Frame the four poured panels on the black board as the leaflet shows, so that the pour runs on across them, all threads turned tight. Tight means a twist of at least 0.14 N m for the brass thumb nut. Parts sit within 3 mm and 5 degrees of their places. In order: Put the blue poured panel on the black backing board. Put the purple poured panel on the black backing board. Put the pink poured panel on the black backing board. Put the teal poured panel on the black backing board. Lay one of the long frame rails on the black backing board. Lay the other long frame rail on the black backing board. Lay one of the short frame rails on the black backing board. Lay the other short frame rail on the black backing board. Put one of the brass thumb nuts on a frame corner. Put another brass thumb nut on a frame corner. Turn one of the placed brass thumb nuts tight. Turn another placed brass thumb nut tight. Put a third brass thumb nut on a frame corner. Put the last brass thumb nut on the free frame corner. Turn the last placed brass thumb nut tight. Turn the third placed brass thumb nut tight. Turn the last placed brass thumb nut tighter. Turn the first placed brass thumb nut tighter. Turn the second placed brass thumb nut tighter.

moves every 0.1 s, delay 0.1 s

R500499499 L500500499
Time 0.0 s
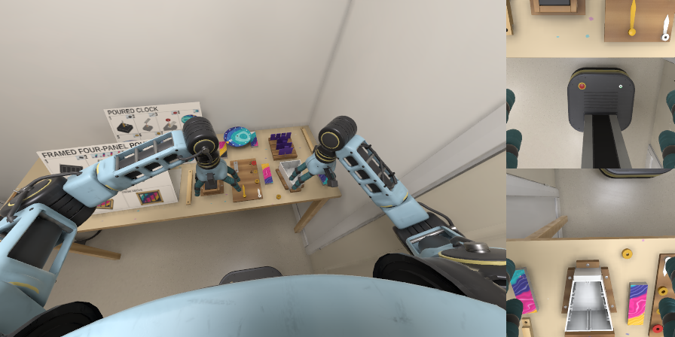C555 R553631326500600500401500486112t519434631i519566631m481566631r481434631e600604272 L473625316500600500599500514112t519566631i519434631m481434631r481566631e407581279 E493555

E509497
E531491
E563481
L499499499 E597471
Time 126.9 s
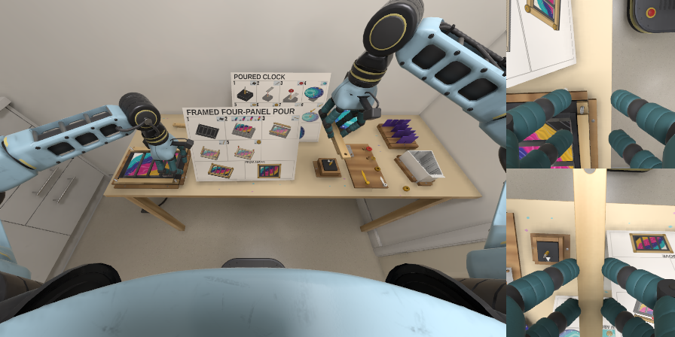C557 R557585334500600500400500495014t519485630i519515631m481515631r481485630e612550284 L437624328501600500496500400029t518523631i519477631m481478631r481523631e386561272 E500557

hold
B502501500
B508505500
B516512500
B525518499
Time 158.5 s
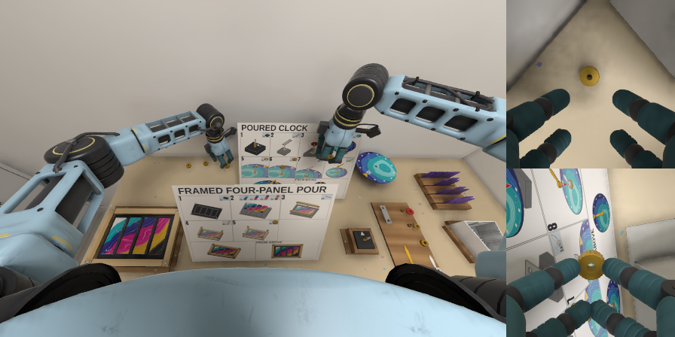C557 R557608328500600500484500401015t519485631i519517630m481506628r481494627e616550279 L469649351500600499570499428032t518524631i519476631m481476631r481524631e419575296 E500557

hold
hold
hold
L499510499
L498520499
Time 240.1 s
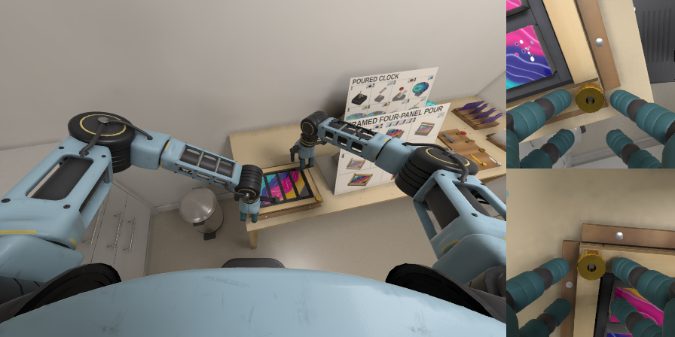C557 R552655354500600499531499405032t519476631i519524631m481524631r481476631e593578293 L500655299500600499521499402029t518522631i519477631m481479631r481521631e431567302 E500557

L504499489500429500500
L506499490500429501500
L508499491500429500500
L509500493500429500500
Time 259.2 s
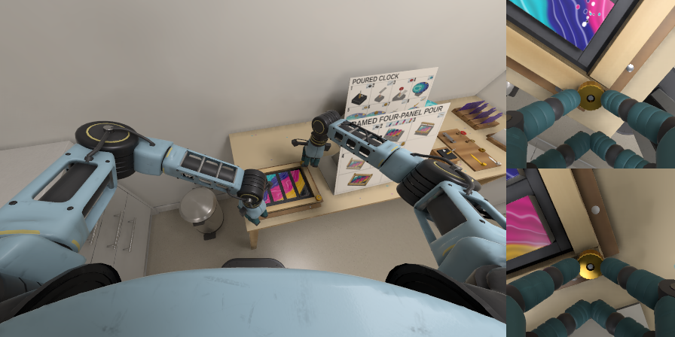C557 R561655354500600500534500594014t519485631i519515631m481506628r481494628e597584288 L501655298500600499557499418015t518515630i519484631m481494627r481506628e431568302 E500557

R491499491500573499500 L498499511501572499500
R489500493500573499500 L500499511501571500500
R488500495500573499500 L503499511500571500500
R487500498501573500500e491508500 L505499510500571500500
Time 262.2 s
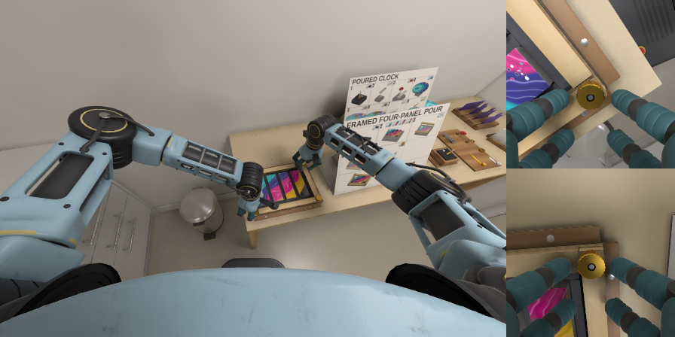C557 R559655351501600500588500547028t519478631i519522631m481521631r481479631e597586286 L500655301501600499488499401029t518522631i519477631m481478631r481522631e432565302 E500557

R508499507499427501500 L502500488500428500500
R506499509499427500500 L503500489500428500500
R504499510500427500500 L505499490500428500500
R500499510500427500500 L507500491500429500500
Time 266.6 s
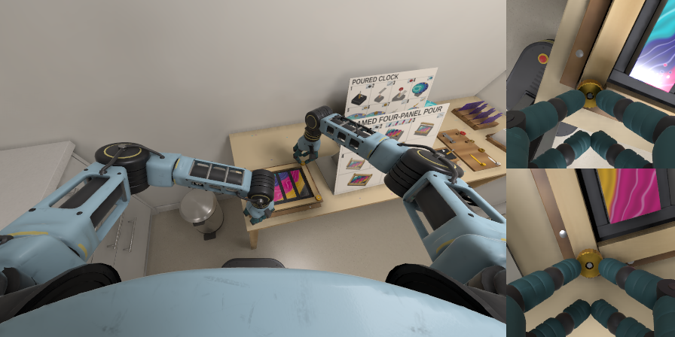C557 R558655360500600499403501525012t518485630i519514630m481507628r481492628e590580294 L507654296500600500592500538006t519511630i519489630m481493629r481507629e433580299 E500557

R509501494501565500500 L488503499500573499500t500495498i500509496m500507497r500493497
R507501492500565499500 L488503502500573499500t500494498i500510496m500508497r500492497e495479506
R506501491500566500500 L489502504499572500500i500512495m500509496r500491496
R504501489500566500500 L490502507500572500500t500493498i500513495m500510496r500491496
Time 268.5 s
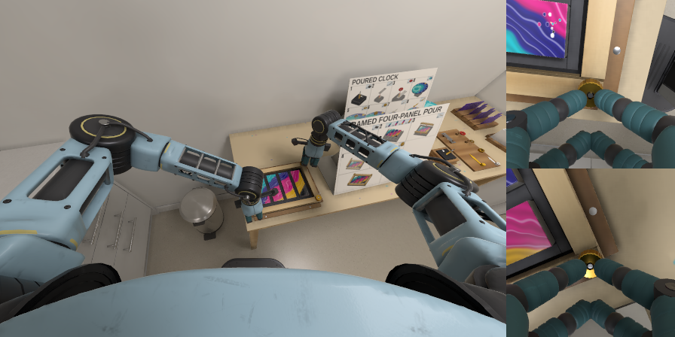C557 R561654354500600500528500596005t518489629i519510629m481505628r481494628e596583288 L500654300501600500524500403005t519510629i519489629m481495628r481506628e431567302 E500557

R498502493500535500500t500512494i500479489m500484491r500516491 L500502505500530500500
R497502494500534499500t500513494i500478488m500483490r500517490 L500502504500528500500
R498502495499523499500t500514493i500477487m500482489r500518489 L500502503500520500500
R499502497499512499500t500515493i500476487m500481489r500519489
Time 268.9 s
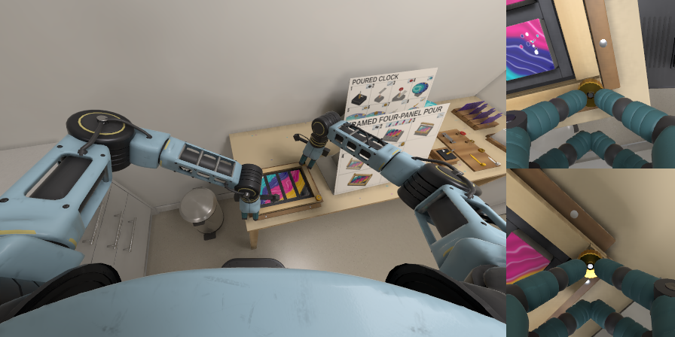C557 R560654353500600500562500578005t518489629i519510629m481505628r481495628e597585287 L500654301501600499492499400005t520510629i519489629m481495628r481506628e432565303 E500557

Ri500475486m500480488r500520488
Rt500516492i500474485m500479487r500521487
hold
hold
R498502497500515500500 L501502500500504501500
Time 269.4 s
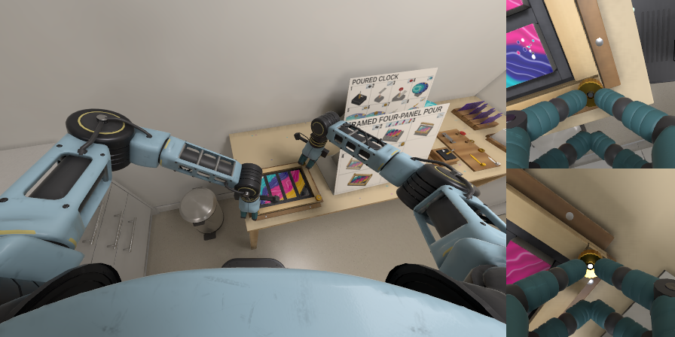C557 R560654353500600500565500576005t518489629i519510629m481505628r481495628e597585287 L500654301501600499489499401005t520510629i519489629m481495628r481506628e432565303 E500557

R496502495500530500500 L501502501500508501500
R495502494500541500500 L501502501500511500500
R494502495500542500500 L501502501500512500500
R495502496499530499500
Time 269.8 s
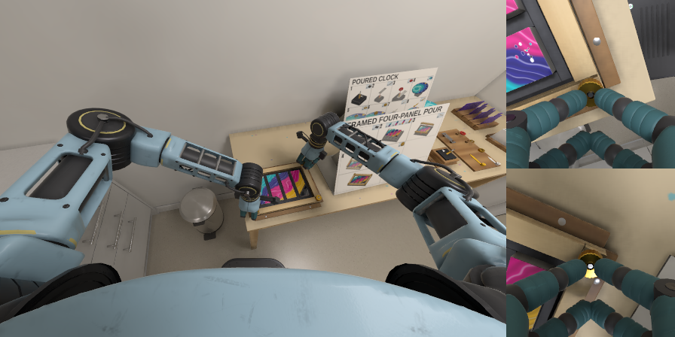C557 R559654352500600500587500549005t518489629i519510629m481505628r481495628e597587286 L500654302501600499480499402005t520510629i519489629m481495628r481506628e432564303 E500557

L501502500
hold
hold
hold
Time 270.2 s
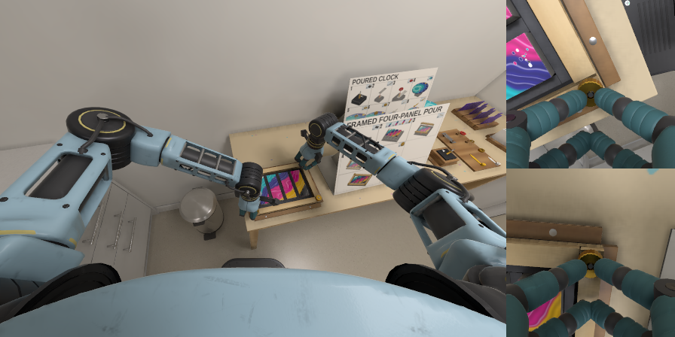C557 R558654351501600500595500531005t518490629i519511629m481505628r481495628e596587286 L500654302501600499475499403005t520510629i519489629m481495628r481506628e432564303 E500557

R497502497500515500500e499500501
R495502497500530500500
R493502497500541500500
R492502498499542500500
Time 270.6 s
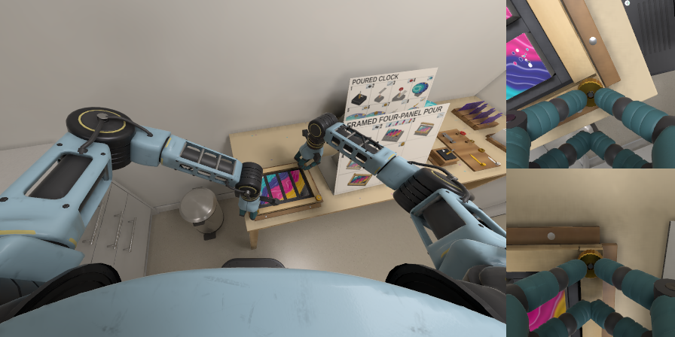C557 R557654351500600500600500510005t518490629i519511629m481505628r481495628e596588286 L500654302501600499475499403005t520510629i519489629m481495628r481506628e432564303 E500557

R494502498499530500500
hold
hold
hold
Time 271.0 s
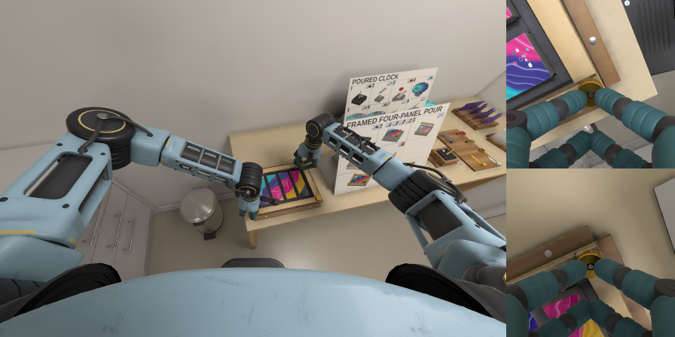C557 R556654351501600500597499477005t517490629i519511629m481505628r481495628e594589286 L500654302501600499475499403005t520510629i519489629m481495628r481506628e432564303 E500557

hold
R500502497500489500500 L500502498501490500500
R502502497499480500500 L500502496500481500500
R502502497499481501500 L500502496500482500500
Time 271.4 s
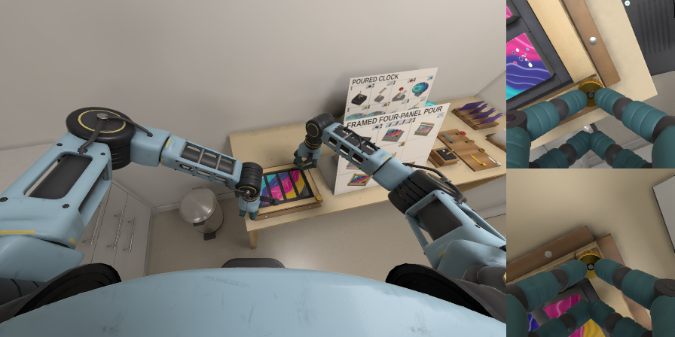C557 R556654351501600500598499483005t518490629i519511629m481505628r481495628e595589286 L500654301501600499480500402005t520510629i519489629m481495628r481506628e432564303 E500557

R501502498
hold
hold
hold
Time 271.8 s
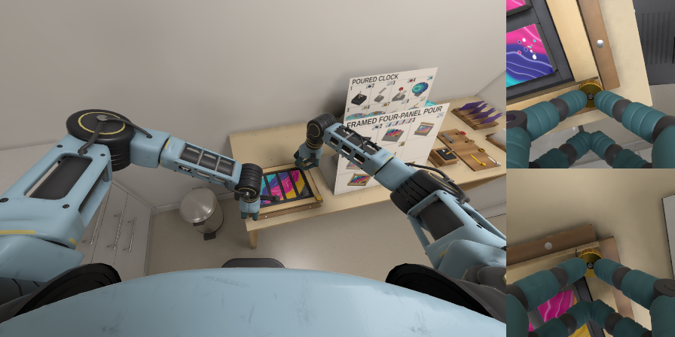C557 R556654351500600500600500495004t519490629i519510629m481505628r481495628e595589286 L500654301501600499491499400005t518510629i519489629m481495628r481506628e432565303 E500557

R500502499500495500500 L499502499500495501500
R500502499500492500500 L499502498500491501500
R500502499500492500500
R500502499
hold
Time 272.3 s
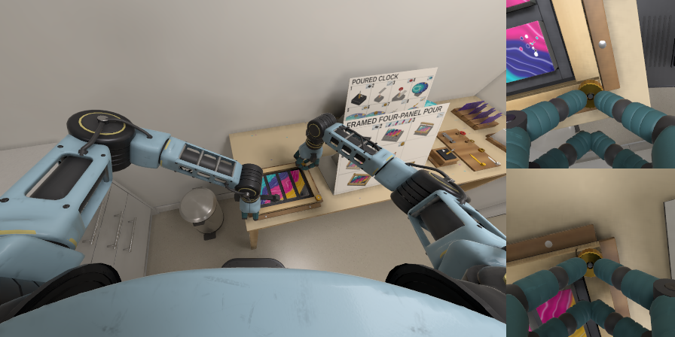C557 R557654351500600500600500501004t520490629i519510629m481505628r481495628e595588286 L500654301501600499498499400005t518510629i519489629m481495628r481506628e431565303 E500557

L499502500500498500500
hold
hold
R497502499499511500500 L500502502500511501500
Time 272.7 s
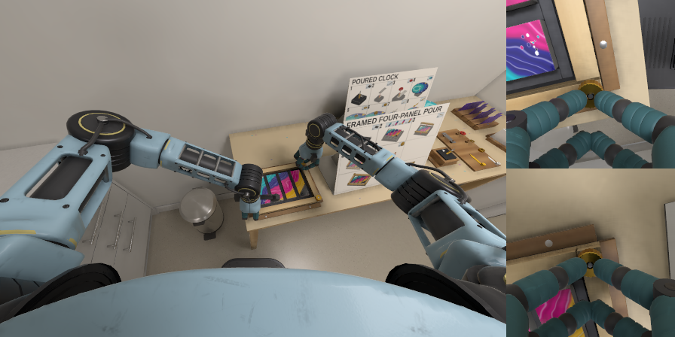C557 R557654351500600500600500501004t520490629i519510629m481505628r481495628e595588286 L500654301501600499499499400005t518510629i519489629m481495628r481506628e431565303 E500557

R495502499499524500500e495501503 L500502504500524501500
R493502500499534500500 L501502505500534500500
R493502500500535500500 L502502505500535500500
R495503499500525500500 L502502503501525500500
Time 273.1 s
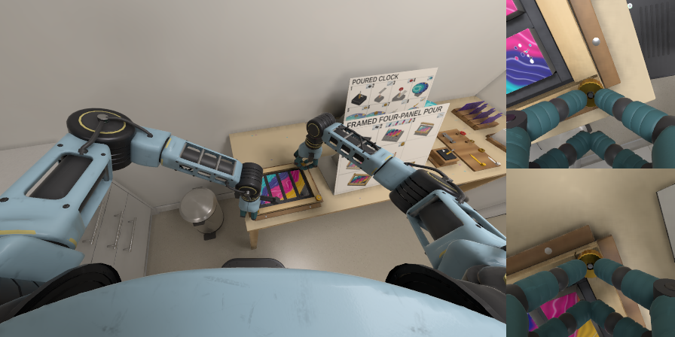C557 R556654351500600500596500473005t518489629i519510629m481505628r481495628e594589286 L500654302501600499471499404005t520510629i519489629m481495628r481505628e433564303 E500557

L501502501501513500500
hold
R498502498
hold
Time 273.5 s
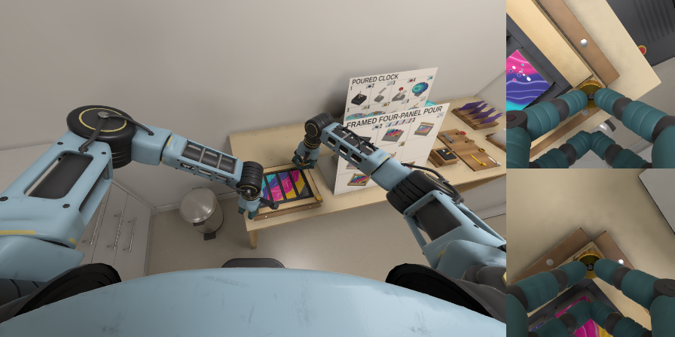C557 R555654352501600500591500458005t517489629i519510629m481505628r481495628e593590286 L501654303501600499455500411004t520510629i519490629m481495628r481506628e433563303 E500557

hold
R500502497499487500500 L499502499500491501500
R502502497499476500500 L498502497500483501500
R502502497499478501500 L498503498500484500500
R501502498499487501500
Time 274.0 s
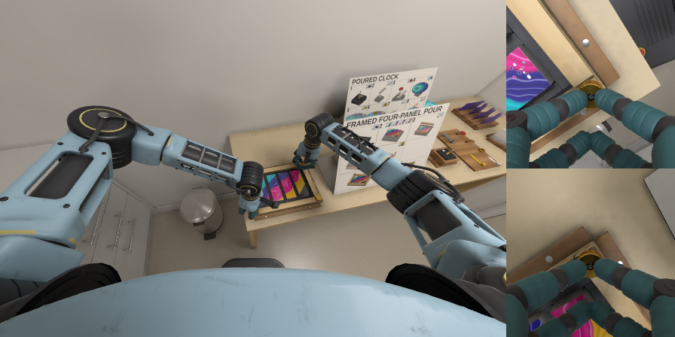C557 R555654351501600500596499473004t519489629i519510629m481505628r481495628e594589286 L501654302501600499465500406005t519510629i519490629m481495628r481506628e432564303 E500557

hold
hold
hold
R500503499500495500500 L498502499500495501500
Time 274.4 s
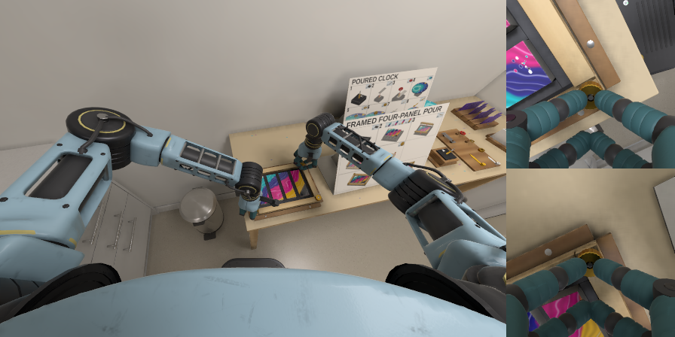C557 R556654351500600500598500479004t519489629i519510629m481505628r481495628e594589286 L501654302501600499469500405005t519510629i519490629m481495628r481506628e432564303 E500557

R500503499500492500500 L498502499500491501500
R500503499500492500500
hold
hold
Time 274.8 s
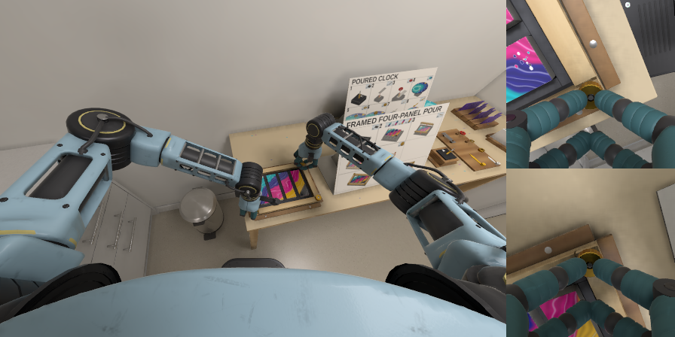C557 R556654351500600500599500486004t519490629i519510629m481505628r481495628e595589286 L501654302501600499475500403005t519510630i519490629m481495628r481506628e432564303 E500557

hold
hold
R498502499499506500500 L499503501500506501500
R497502500499513500500 L499503502500512501500
R497503500499512500500 L499503502501512501500
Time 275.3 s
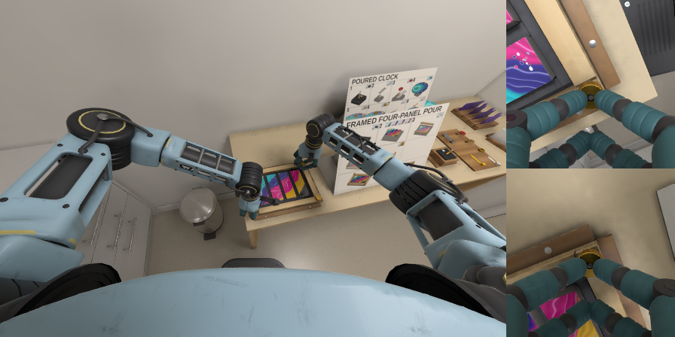C557 R556654351500600500598500479004t519489629i519510629m481505628r481495628e594589286 L501654302501600499469499405005t519510629i519490629m481495628r481506628e432564303 E500557

R498503499
hold
L499503500500500500500
hold
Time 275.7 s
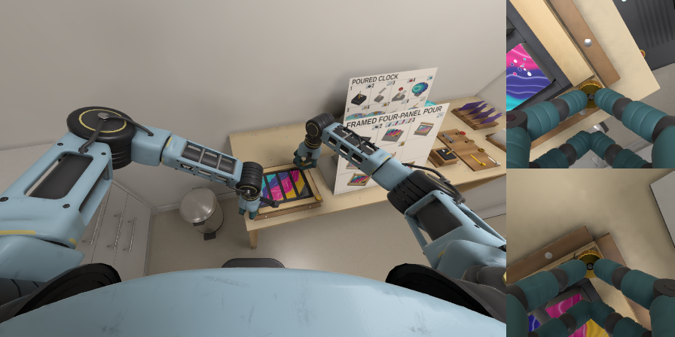C557 R556654352500600500596500473004t518489629i519510629m481505628r481495628e594589286 L501654303501600500463500407004t520510629i519490629m481495628r481506628e432564303 E500557

hold
hold
R498503499499504500500 L500502501500505501500
R498503499499508500500 L500502501500510501500
R498503499499508500500 L500502501500510501500
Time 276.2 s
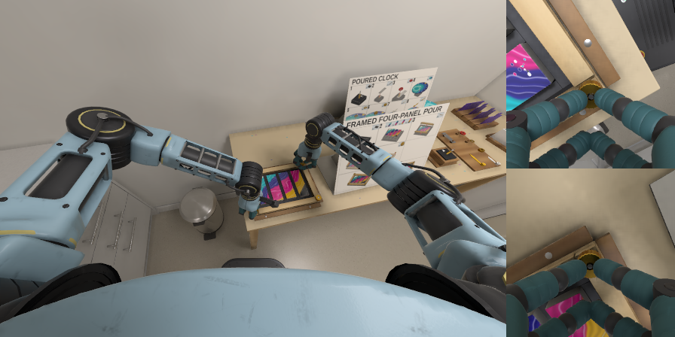C557 R555654352501600500595499470004t517489629i519510629m481505628r481495628e593590286 L501654303501600499459500409004t520510629i519490629m481495628r481506628e433564303 E500557

R498503498
hold
hold
hold
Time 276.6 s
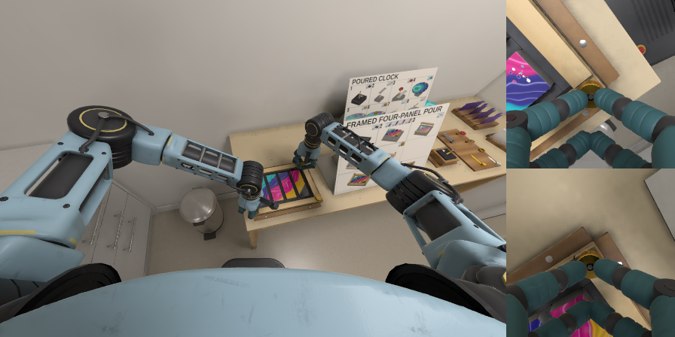C557 R555654352501600500594499466004t517489629i519510629m481505628r481495628e593590286 L501654303501600499454499411004t520510629i519490629m481495628r481506628e433563303 E500557

R499499499500500500500 L499500499500500500500
hold
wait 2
R499499499500500500500 L499499499500500500500
hold
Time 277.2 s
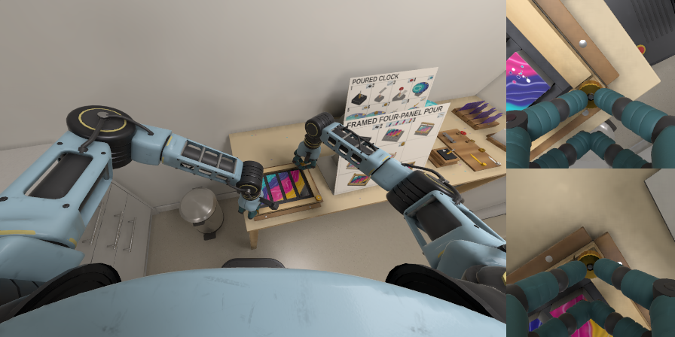C557 R555654351501600500594499467004t517489629i519510629m481505628r481495627e593590286 L501654302501600499454499411004t520510629i519490629m481495628r481505628e433563303 E500557

Rm500480487r500520487
Rm500481487r500519487 Lm500516490r500484490
Rt501515492i500475485m500482487r500518487 L499500499i500520490m500515491r500485491
R499501498t501509496i500484492m500491494r500509494 L499501499501499500500t499494497i500512494m500506495r500494495
R499503498500500501500t501497500i500500499m500508501r500492501 L499502499501498500500t499505501i500498500m500491501r500509501
Rt501489502i500511501m500519504r500481504 L499503500t499512502i500489502m500481503r500518503
Rt501488502i500513502m500519504r500481504 Lt499513502i500487502r500518503
R499502498499499500500t501487503i500515503m500513503r500487503 L499502499500499500500t499514502i500486502r500512502
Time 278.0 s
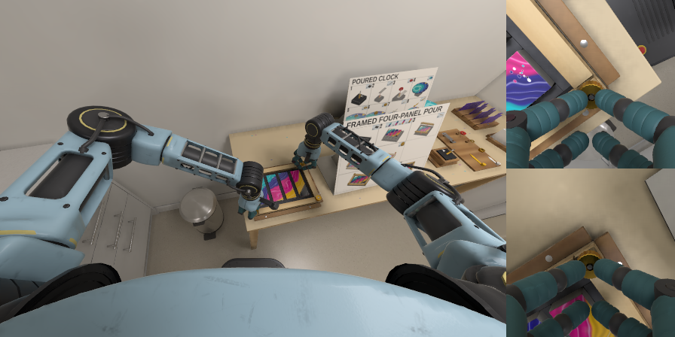C557 R555655351500600500594500467013t518484630i519513629m481516629r481484629e593590286 L501655303501600499455500411014t519516630i519486630m481484630r481516630e433564303 E500557

Rt501495501i500510502m500505501r500495501 Lt499505501i500494501m500495501r500505501
R500499499500499500500t501500500i500503500 L499499499500498500500t499500500i500498500m500499500
R500499498500498500500t500502500i500499500r500501500 L499499498500495500500t500498500i500501500r500499500
R501499498500494500500m500499500 L498500496500483500500r500499500
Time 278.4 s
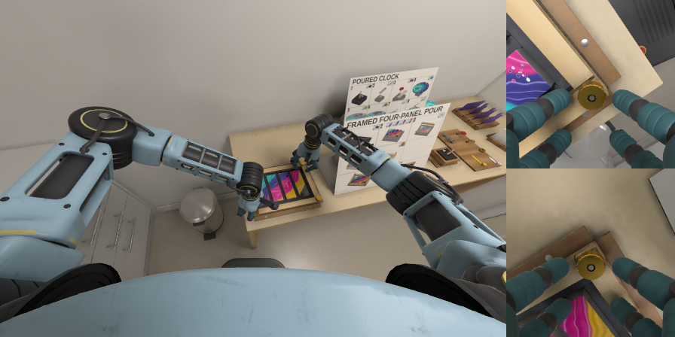C557 R555655351500600499595500468031t519477631i519524631m481524631r481476631e593590285 L501655302501600499457500410030t518523631i519477631m481477631r481524631e433564303 E500557

R501499498500490500500i500498500 L498500494500470500500
R501499499500487500500 L498500493500461501500
R501499499500487500500 L499499493500461500500m500501500r500499500
R501499499500491500500m500499500r500501500 L499499494500473500500
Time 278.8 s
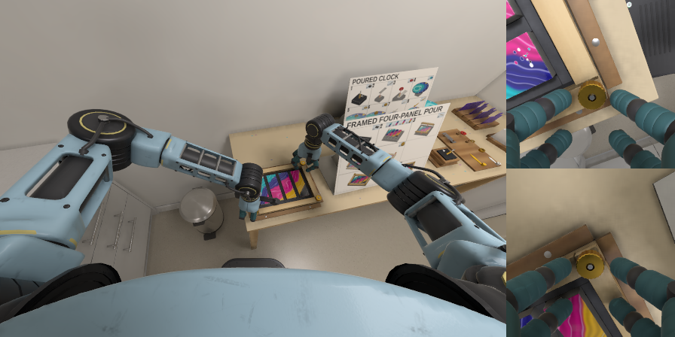C557 R556655351500600499598500479028t519478631i519523631m481523631r481477631e594589285 L500655301500600499491499400028t518522631i519478631m481477631r481523631e432566302 E500557

hold
hold
L500500499
hold
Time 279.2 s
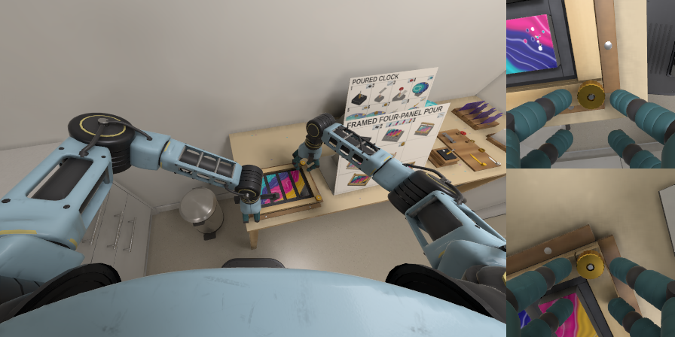C557 R556655351500600499599500485028t519478631i519522631m481522631r481478631e594589285 L500655300501600499508499400028t518522631i519478631m481478631r481522631e431566302 E500557

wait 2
L499500499t500493500i500507500m500506500r500493500
L499500499500501500500t500497499i500503499m500503499r500497499
Lt500491497i500514496m500513496r500487496
L499500499500501500500t500495500i500504500m500504500r500496500
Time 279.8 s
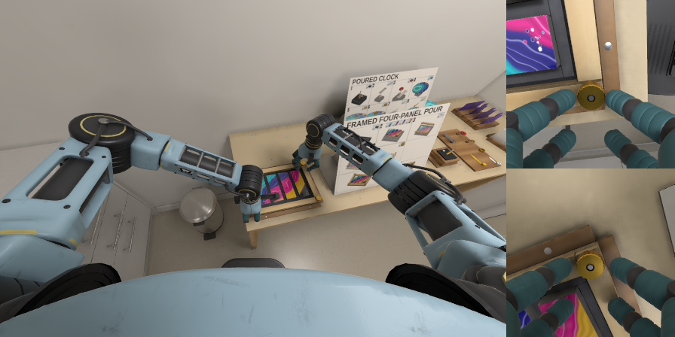C557 R556655351500600499599500485028t519478631i519522631m481522631r481478631e594589285 L500655300501600499507499400020t518518631i519482631m481481630r481518630e431566302 E500557

L498500499500501500500t500497501i500499501
Lt500504501i500496501m500500502r500500502
L498500499500502500500m500502501r500497501
L499501500500503500500m500503500
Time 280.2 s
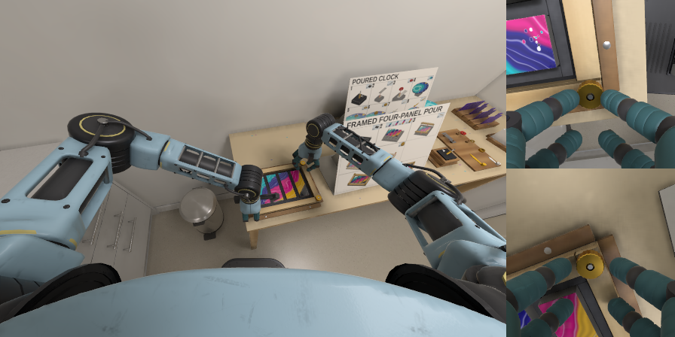C557 R556655351500600499599500485028t519478631i519522631m481522631r481478631e594589286 L500655300501600499506499400019t518517631i519482631m481486631r481514631e431566302 E500557

L499500501501509500500t500492498i500510497m500507497r500493497
L500501501501514500500t500490497i500512496m500508496r500492496
L500500501500513500500t500501500i500500501m500499500r500500501
Lt500497499i500506498m500503499r500496499
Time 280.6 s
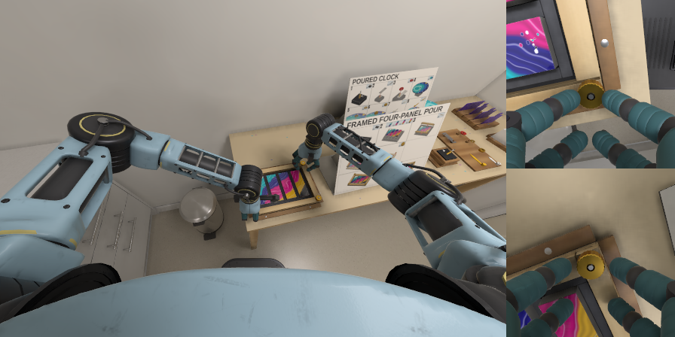C557 R556655351500600499599500485028t519478631i519522631m481522631r481478631e594589285 L500655300501600500495500400015t519515630i519484630m481492628r481507629e431566302 E500557

hold
Lm500504499r500495498
Lt500496499
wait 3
L500501499501501500500
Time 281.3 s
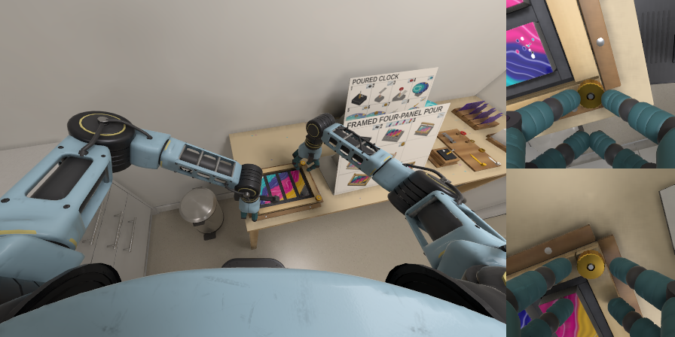C557 R556655351500600499599500485028t519478631i519522631m481522631r481478631e594589285 L500655301501600499491499400015t519516630i519484630m481493629r481506629e431566302 E500557

hold
L500501499500503500500
L500500501500510500500
L500500502500516500500
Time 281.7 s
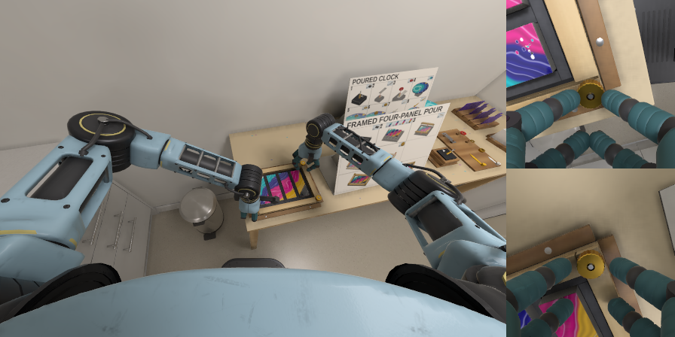C557 R556655351500600499599500485028t519478631i519522631m481522631r481478631e594589285 L500655301501600499487499401016t519516630i519484630m481493629r481506629e431565302 E500557

L500501501500515500500
L500501500
hold
hold
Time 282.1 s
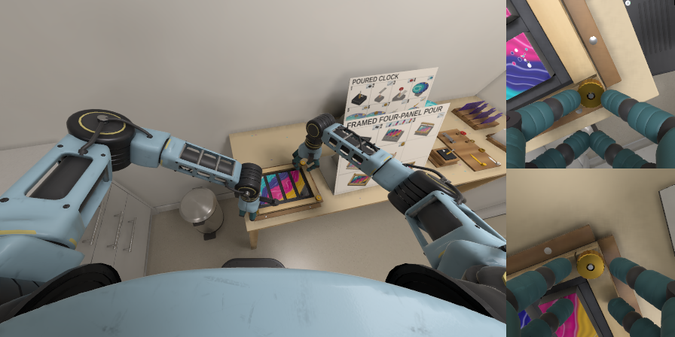C557 R556655351500600499599500485028t519478631i519522631m481522631r481478631e594589285 L500655302501600499474499403015t519515630i519485630m481493629r481506629e432565302 E500557

hold
Li500507498m500503499
hold
hold
L500502498
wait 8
L500500499500500500500
hold
hold
hold
L500500499
hold
hold
hold
L499502498i500503499
L499503498t500499500i500501500m500501500r500499500
L499503498500499501500t500501500i500498500m500499500r500501500
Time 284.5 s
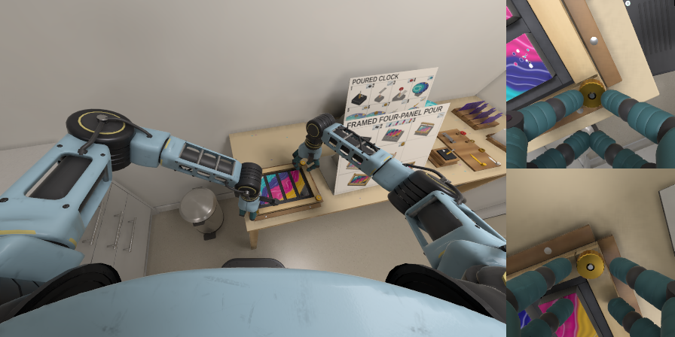C557 R556655351500600499599500485028t519478631i519522631m481522631r481478631e594589286 L500655302501600499474500403013t519515630i519486630m481493629r481506629e432565302 E500557

L500503498500496501500t500504500i500496500m500496500r500504500
L499503495500483501500t500505500i500495500m500495500r500505500
L499502493500471500500
L499500494500474500500
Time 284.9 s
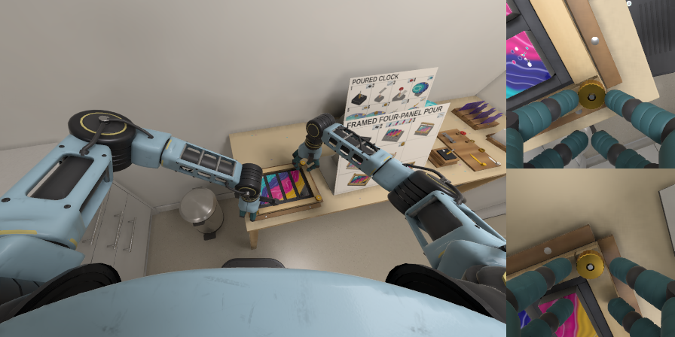C557 R556655351500600499599500485028t519478631i519522631m481522631r481478631e594589285 L500656301500600499485499401022t519520630i519481630m481489629r481510629e431566302 E500557

L499499497500485500500t500499500m500497500r500503500
L499500498t500499500i500500501m500494501r500507501
Lt500500501i500499501m500493502r500508502
hold
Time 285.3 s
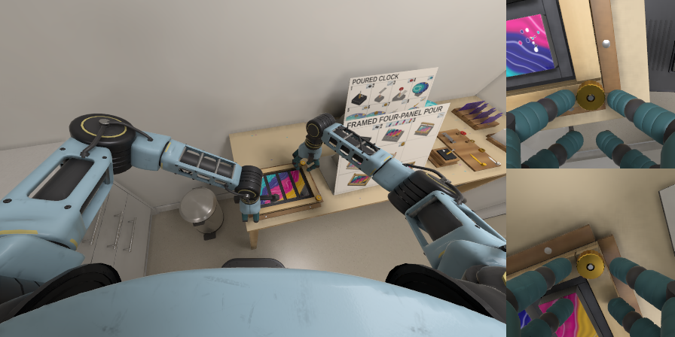C557 R556655351500600499599500485028t519478631i519522631m481522631r481478631e594589285 L500656300500600499504499400024t519520631i519480630m481483630r481516630e431567302 E500557

Lt500496500i500504500m500502501r500497501
Lt500495500
L500499499500501500500t500495500i500504500m500504500r500495500
Lt500500499i500499500m500504500r500495500
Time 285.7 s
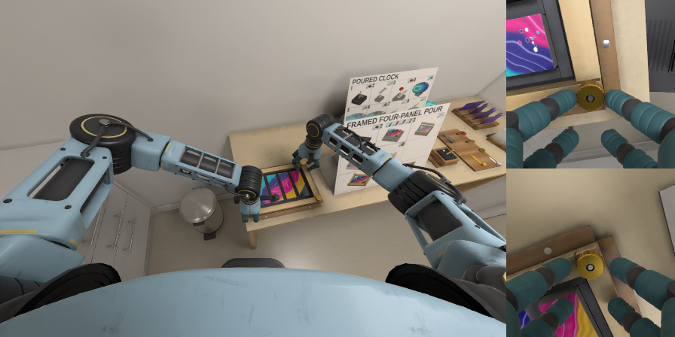C557 R556655351500600499599500485028t519478631i519522631m481522631r481478631e594589285 L500656300500600499504499400019t519517631i519482631m481484631r481515631e431567302 E500557

L500500500t500501500m500504500r500495500
L500500500500501500500m500504500r500495500
Lm500504500r500495500
L499499499501502500500m500504500r500495500
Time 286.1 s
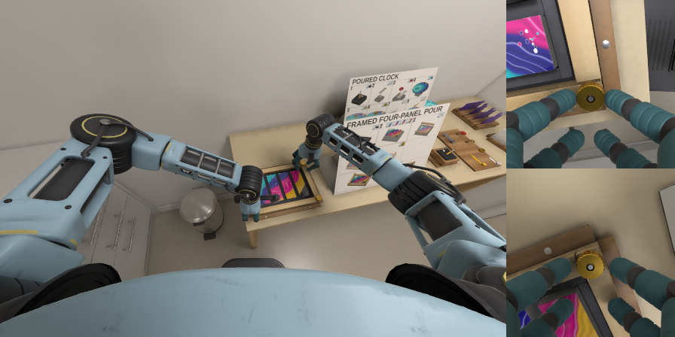C557 R556655351500600499599500485028t519478631i519522631m481522631r481478631e594589285 L500656300500600499502499400021t519518631i519481631m481489631r481509631e431567302 E500557

Lm500504501r500495500
Lm500504501r500497500
L500500500500502500500m500505500
L500500501500507500500t500488495i500516494m500516491r500484491
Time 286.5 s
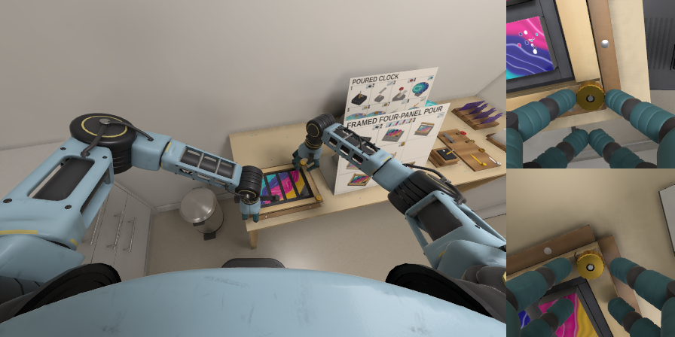C557 R556655351500600499599500485028t519478631i519522631m481522631r481478631e594589285 L500656300500600500501500400021t519518632i519481631m481492632r481506632e431567302 E500557

L500500501500511500500t500477490i500531485m500530480r500469479
L499500501500509500500t500471484i500539475m500537469r500461467
hold
L500499500500502500500
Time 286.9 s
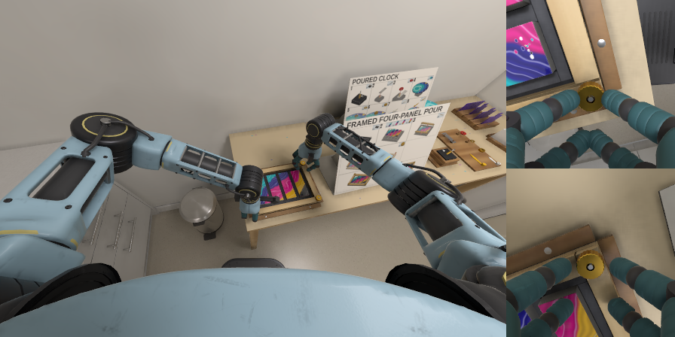C557 R556655351500600499599500485028t519478631i519522631m481522631r481478631e594589285 L500656301500600499491499400015t519515630i519484630m481495631r481504631e432566302 E500557

hold
hold
hold
L501499501500508499500
